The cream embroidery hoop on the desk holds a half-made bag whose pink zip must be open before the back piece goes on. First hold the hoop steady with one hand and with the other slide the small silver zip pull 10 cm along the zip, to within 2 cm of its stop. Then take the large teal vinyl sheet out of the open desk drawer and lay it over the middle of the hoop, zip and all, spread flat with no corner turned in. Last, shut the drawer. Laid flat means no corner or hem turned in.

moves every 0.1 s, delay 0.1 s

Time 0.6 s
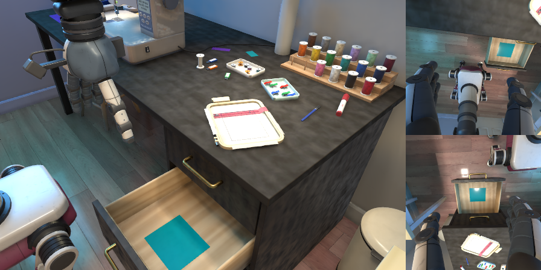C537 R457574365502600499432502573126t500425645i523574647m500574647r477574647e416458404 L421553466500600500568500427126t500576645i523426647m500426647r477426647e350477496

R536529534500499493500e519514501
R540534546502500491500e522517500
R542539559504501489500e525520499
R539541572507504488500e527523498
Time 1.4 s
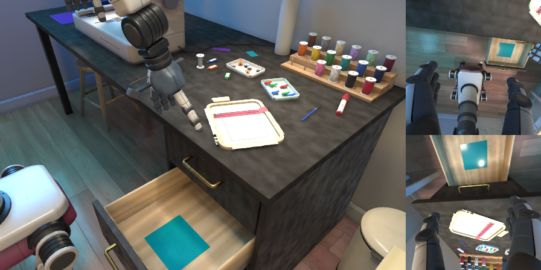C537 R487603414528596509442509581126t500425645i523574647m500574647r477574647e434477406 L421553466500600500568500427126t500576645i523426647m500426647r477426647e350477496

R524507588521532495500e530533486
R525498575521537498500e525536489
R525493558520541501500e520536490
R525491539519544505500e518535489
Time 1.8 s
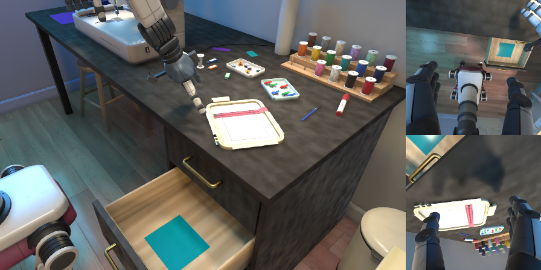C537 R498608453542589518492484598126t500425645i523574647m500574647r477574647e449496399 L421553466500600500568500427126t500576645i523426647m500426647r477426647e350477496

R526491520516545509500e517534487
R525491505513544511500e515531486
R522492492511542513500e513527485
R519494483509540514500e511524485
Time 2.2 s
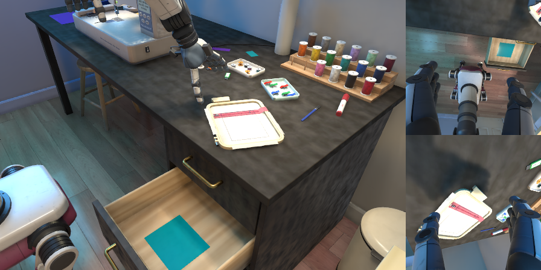C537 R507604460540591510549469581126t500425645i523574647m500574647r477574647e454506395 L421553466500600500568500427126t500576645i523426647m500426647r477426647e350477496

R516497478507535515500e509521485
R512499477506530514500e509519487
R509499479504525513500e505516489
R506500482503519510500e504512492
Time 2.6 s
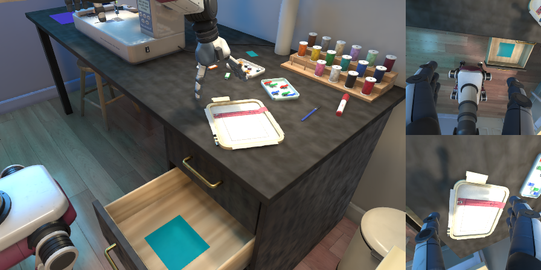C537 R513603451523597503589478540126t500425645i523574647m500574647r477574647e458516389 L421553466500600500568500427126t500576645i523426647m500426647r477426647e350477496

R503501487502513507500e503507494
R502500493501507504500e502504497
Re500502499
R500500500
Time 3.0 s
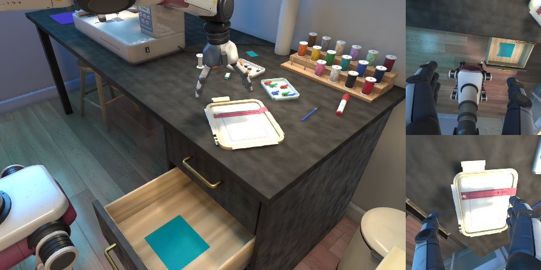C537 R515603446512599503597488520126t500425645i523574647m500574647r477574647e460520386 L421553465500600500568500427126t500576645i523426647m500426647r477426647e350477496

hold
hold
hold
Le499489493
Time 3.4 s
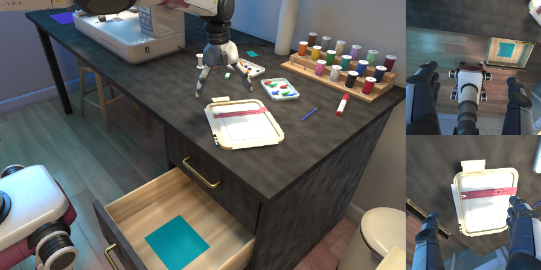C537 R515603445512599502597488520126t500425645i523574647m500574647r477574647e460520386 L421553466500600500568500427126t500576645i523426647m500426647r477426647e350477496

Le501479484
Le500476481
Rt500506500i500494500m500494500r500494500 L501501500500501499500t500494500i500506500m500506500r500506500e501480482
Rt500512500i500488500m500488500r500488500 L505504500501503498500t500488500i500512500m500512500r500512500
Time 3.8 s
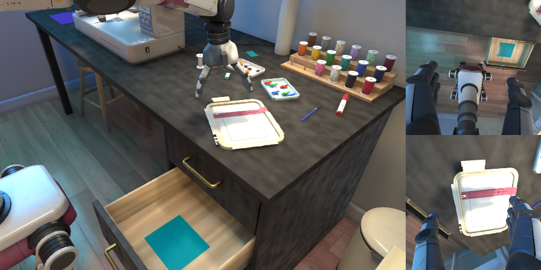C537 R515603445512599502597488520126t500425645i523574647m500574647r477574647e460520386 L421553465500600500568500427126t500576645i523426647m500426647r477426647e350470491

L510507499502506496500t500488500i500512500m500512500r500512500
Rt500510499i500490499m500489499r500489499 L516511498503510493500t500490500i500511500m500511500r500511500
Rt500507499i500489499m500489499r500489499 L521515497504514491500t500493500i500511500m500511500r500511500
Rt500506500i500489500m500489500r500489500 L523517497505515490500t500494500i500511500m500511500r500511500
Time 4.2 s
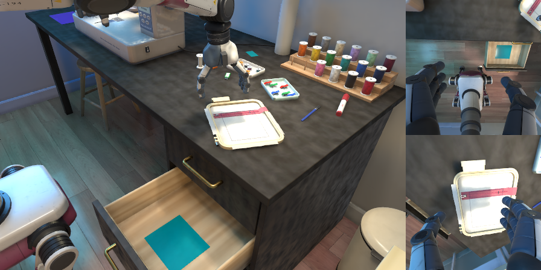C537 R515603446512599502597488520104t500437645i523560647m500559647r477559647e460520386 L427557465508600503559498419105t500563645i523440647m500440647r477440647e352469488

Rt500506500i500488500m500489500r500489500 L523518497505515489500t500494500i500511500m500511500r500511500
Rt500507500i500494500m500494500r500494500 L523518497505515489500t500493500i500511500m500511500r500511500
Rt500508500i500495500m500495500r500495500 L522518497505515489500t500492499i500511500m500511500r500511500
Rt500509499 L523518498505515489500t500492499i500511500m500511500r500511500
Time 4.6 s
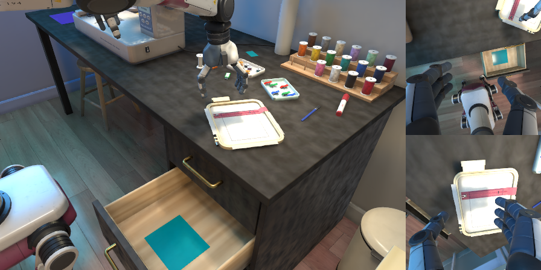C537 R515603446512599502597488520085t500445645i523548646m500548646r477548646e460520386 L438565464526596507536497407083t500555646i523455647m500455647r477455647e357474487

Rt500502500i500496500m500496500r500496500 L523519498505515489500t500491500i500511500m500511500r500511500
Rt500498500i500499500m500499500r500499500 L523520498504515489500t500490500i500505500m500505500r500505500
Rt500503500 L522521498504515490500t500490500i500505500m500505500r500505500
Rt500511500i500495500m500495500r500495500 L523521498505515489500t500490500
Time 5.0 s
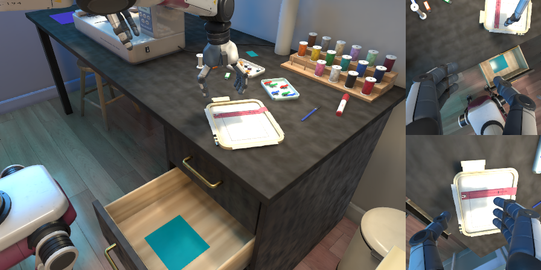C537 R515603445512599502597488520081t500447645i523546646m500546646r477546646e460520386 L447573463540592506517499401066t500547645i523463647m500463647r477463647e360479486

Rt500503500i500501500m500501500r500501500 L523521498505515489500t500491500e511512494
Rt500503500i500501500m500501500r500501500 L523521498505515489500t500496499i500504499m500504499r500504499
Rt500499500i500502500 L524522498505515489500t500499500i500500499m500500499r500500499
Rm500501500r500501500 L524523498504515489500t500497500i500501500m500501500r500501500
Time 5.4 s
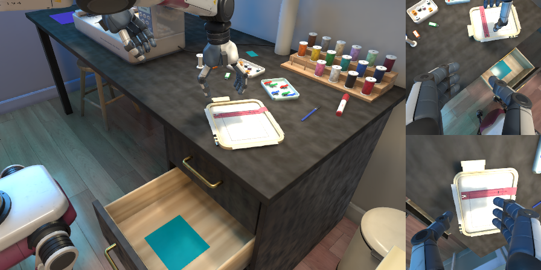C537 R515603445512599502597488520075t500452645i523545647m500545647r477545647e460520386 L458582462554584502494506400054t500539645i523467647m500467647r477467647e365485484

L523523499504515489500i500498500m500498500r500498500
L523523499505515490500
L524524499505515490500i500499500m500499500r500499500
L525525499505515489500
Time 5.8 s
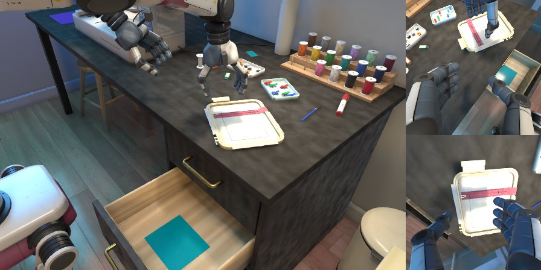C537 R515603446512599502597488520076t500452645i523546647m500546646r477546646e460520386 L468591461565575493473515405053t500537645i523466646m500466646r477466646e370496484

L524525500504515489500
L524526500504515489500
L524526500505514489500
L524527500505514489500
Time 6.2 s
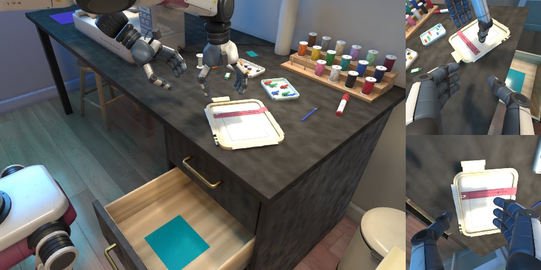C537 R515603446512599502597488520076t500452645i523546647m500546646r477546646e460519386 L478602460573565482456526414053t500536645i523465646m500465646r477465646e373514483

L522525501504513490500
L517519500503510492500
L512512500502506494500
L506505500501503497500
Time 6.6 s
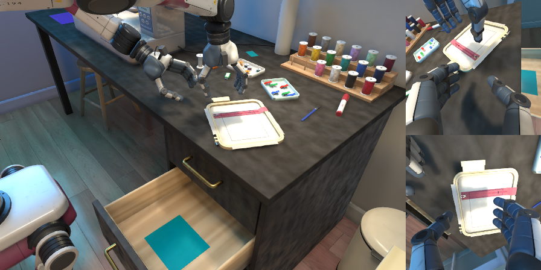C537 R515603446512599502597488520076t500452645i523546647m500546646r477546646e460520386 L487611459577557472445537425053t500536645i523465646m500465646r477465646e376531475

hold
hold
hold
R500499500
hold
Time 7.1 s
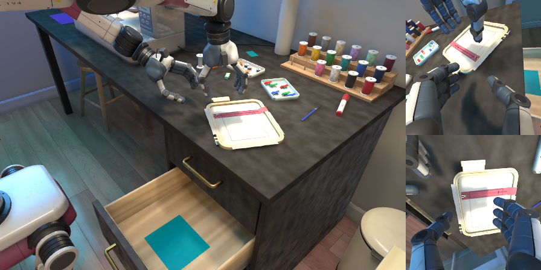C537 R515603445512599502597488520076t500452645i523546647m500546646r477546646e460520386 L488612459578556471445538426053t500536645i523465646m500465646r477465646e376535473

R500499500e504499497 L500499500e501497507
Re507499495 Le501497512
Re508499494 L501499501e501498514
R501497500e508498493 Le501498515
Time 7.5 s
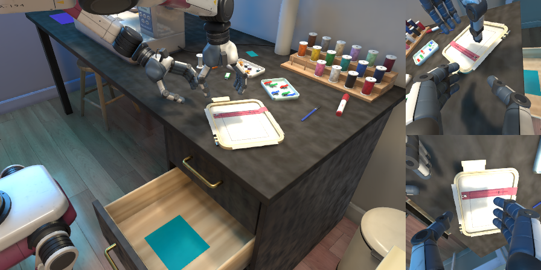C537 R515603446512599502597488520076t500452645i523546647m500546646r477546646e461519385 L488612459577556471445538426053t500536645i523465646m500465646r477465646e376534476

R500497500e509498493 Le501499517
Re510499492 Le501500519
Re511500492 Le500501521
R500498500e511500491 L500498500e500502522
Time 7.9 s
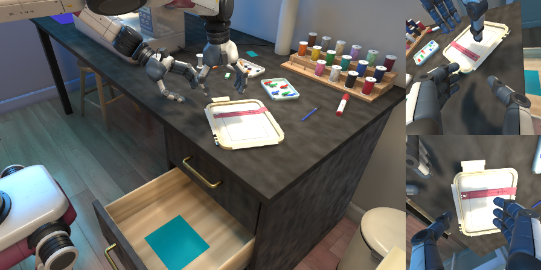C537 R515603446512599502597488520076t500452645i523546647m500546646r477546646e466519382 L488612459578556472445538426053t500536645i523465646m500465646r477465646e377534485

Re512501491 L500497500e500504523
R500498500e512502491 Le501505524
Re513504491 Le502507524
Re513505490 Le502508524
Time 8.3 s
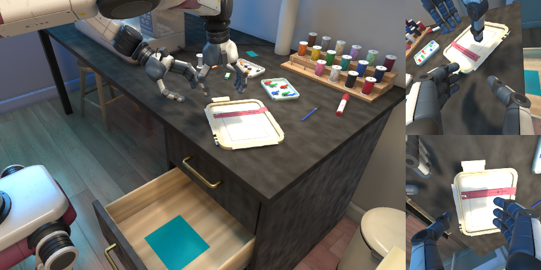C537 R515602445512599502597487520076t500452645i523546647m500546646r477546646e470519379 L488611459578556472445538426053t500536645i523465646m500465646r477465646e377536492

Re512506491 Le502508523
Re512507492 Le503508521
Re511508492 Le503508520
Re511509492 Le504508519
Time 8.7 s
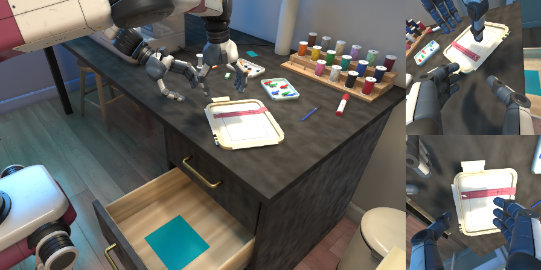C537 R515602445512599503597488520076t500452645i523546647m500546646r477546646e477523374 L488611459578556471445538426053t500536645i523465646m500465646r477465646e378541505

Re511510493 Le504508518
R500500500e510511493 L500500499e505509517
Re510512494 Le505509516
Re509513494 L500501500e505508515
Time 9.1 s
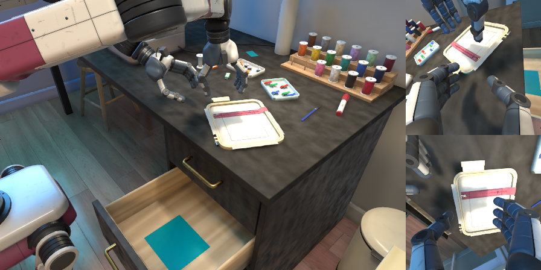C537 R515602445512599503597487520076t500452645i523546647m500546646r477546646e480526372 L488611459578556471445538426053t500536645i523465646m500465646r477465646e380543510

R500500500e509514495 Le505508514
R500501500e508513496 Le504507512
Re506511497 Le504506509
Re505509498 L500500500e503505507
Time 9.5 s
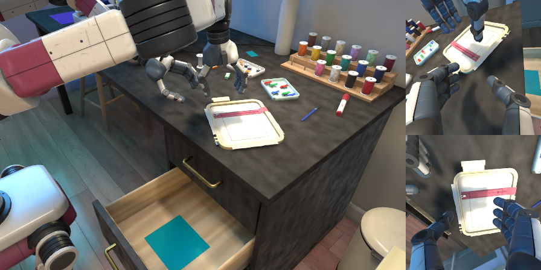C537 R515602446512599503597488520076t500452645i523546647m500546646r477546646e484532369 L488611459578556471445538426053t500536645i523465646m500465646r477465646e381547517

R500501500e504509499 L500502500e503505505
R500503501e503507500 Le502504504
Re502504501
L500502500
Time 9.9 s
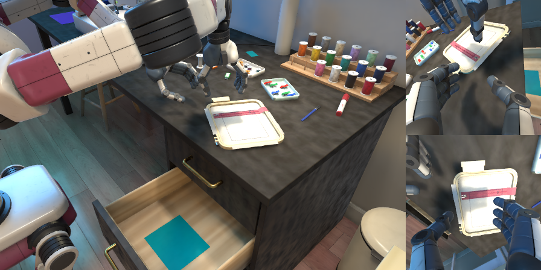C537 R515603446512599503597488520076t500452645i523546647m500546646r477546646e486536368 L488611459578556471445538426053t500536645i523465646m500465646r477465646e382549519

L500502500
hold
hold
hold
Le499511505
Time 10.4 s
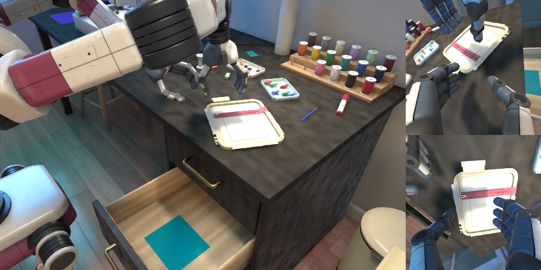C537 R515603446512599502597488520076t500452645i523546647m500546646r477546646e486536368 L488612459578556471445538426053t500536645i523465646m500465646r477465646e383549519

Le498522509
L500501500e497527510
R501501500 L502500500e498524506
R502505501 L507501500500501500500e502513499
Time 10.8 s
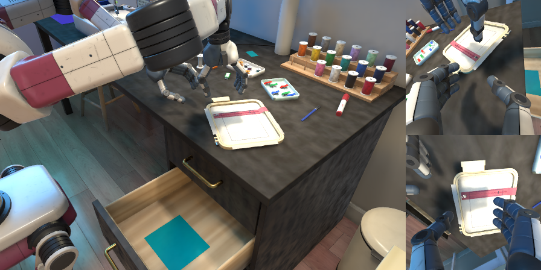C537 R515603446512599502597488520076t500452645i523546647m500546646r477546646e486536368 L488612459577556471445538426053t500536645i523465646m500465646r477465646e382558523

R503511502 L514503501500502500500
R505515503 L525505502500504500500
R506517504 L532505503500505500500
R506518505 L536504504500504500500e522495474
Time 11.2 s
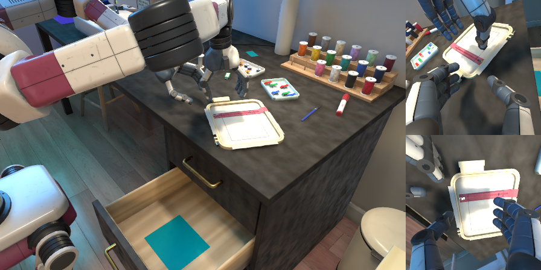C537 R517607447512599502597488520076t500452645i523546647m500546646r477546646e486538370 L496613460576557468441538429053t500536645i523465646m500465646r477465646e385557519

R506518504500501500500 L536503504500504500500e519519480
R507518504 L533504504500504500500
R506516504 L527506503500504499500
R504513504 L517509501
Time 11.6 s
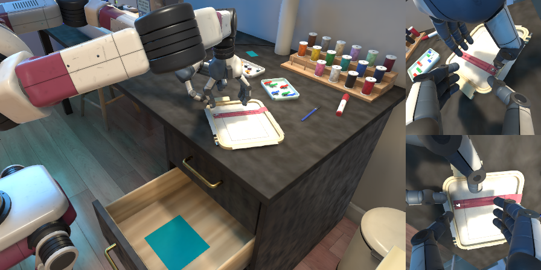C537 R519615448512599502597488519076t500452645i523546647m500546646r477546646e487541373 L510614461574557463437538432053t500536645i523465646m500465646r477465646e393563510

R503510503 L509511501
L503513501500500500500
L501513500
R500500500 L501513499
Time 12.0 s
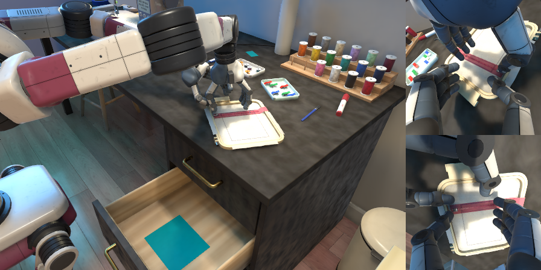C537 R520618449512599502597488519076t500452645i523546647m500546646r477546646e488542375 L514620462573556462436538433053t500536645i523465646m500465646r477465646e396572506

L501511499
L501512499
L502514500r500502501
L502514500
